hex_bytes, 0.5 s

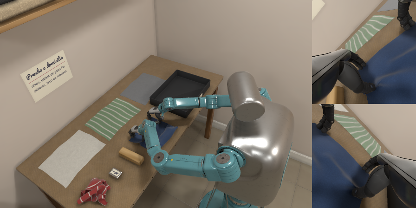R -75 1184 1120, -2 100 2, -84 -3 55, 63, tips 15 8 124, 21 86 126, 4 86 125. L -181 1184 969, -3 100 2, 84 3 -55, 57, tips 15 -11 124, 21 -84 125, 4 -83 125. Base. Camera 2006, -4 68 74, 100 6 0

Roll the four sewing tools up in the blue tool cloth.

7FC7FF87780080080053E8008008008008008008008008007FB805881800800800558800800800800800800800800800800800800
